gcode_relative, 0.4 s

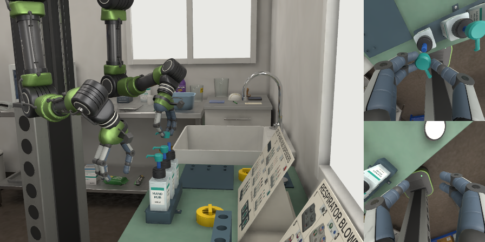R 450 -270 223, 0 0 -100, -22 -98 0, 56, tips 0 -37 145, 12 36 146, -12 36 147. L 377 111 249, 0 5 -100, -11 -99 -5, 19, tips 0 17 144, 12 -19 146, -12 -18 146. Base. Camera 1155 -1097 592, -49 85 -20, 87 50 -2

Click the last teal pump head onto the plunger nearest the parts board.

T1 G91 G1 X0.0 Y0.0 Z0.0 A0.0 B0.0 C0.0 S56.3
T2 G91 G1 X8.0 Y-0.4 Z-7.3 A1.7 B-0.4 C-0.5 S4.4
